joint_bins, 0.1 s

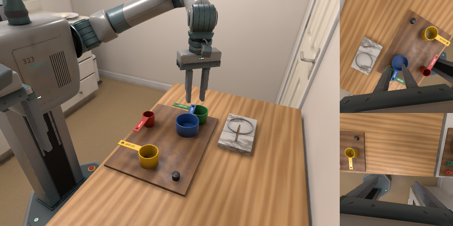R joints 123 60 -93 117 -64 105 -120, 467 -333 255, 0 0 -100, 0 -100 0, 128. L joints 119 36 -111 100 -68 83 12, 601 191 165, 0 0 -100, -73 -68 0, 38. Torso joints 630. Camera 840 -433 568, -39 72 -58, 88 48 1

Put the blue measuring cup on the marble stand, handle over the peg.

128 128 128 128 128 128 128 255 123 135 129 135 121 126 106 76 128
